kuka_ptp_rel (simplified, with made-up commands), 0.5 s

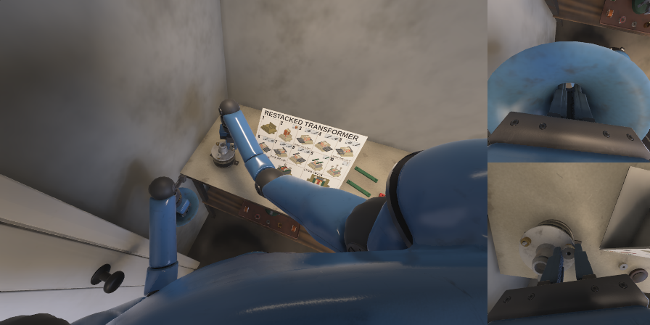R joints -9 36 70 0 -106 -152, 630 -128 103, 0 0 -100, -33 -95 0, 23. L joints -12 -3 116 0 -113 151, 400 146 53, 0 0 -100, -65 -76 0, 13. Torso joints 706. Base. Head -17 57. Camera 97 -20 798, 52 -16 -84, -30 -96 0

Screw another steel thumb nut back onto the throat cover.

R: PTP_REL {A1 -0.03, A2 -0.11, A3 0.17, A4 -0.05, A5 0.07, A6 60.47}
R: GRIP(0.0)
L: GRIP(18.2)
